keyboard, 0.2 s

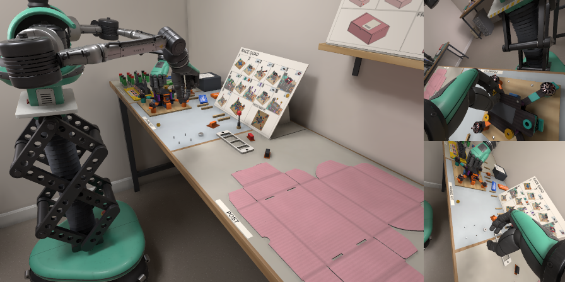R -99 308 890, 1 100 0, 22 -1 98, 23, tips 15 28 124, 23 66 125, 6 66 125, -10 41 66, -22 39 60. L -254 405 1269, 0 100 1, 30 -1 95, 0, tips 17 -42 122, 24 -54 125, 5 -52 124, -10 -43 55, -22 -42 51. Base. Camera 494, 0 47 88, 100 1 0

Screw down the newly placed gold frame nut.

L> s1 e23
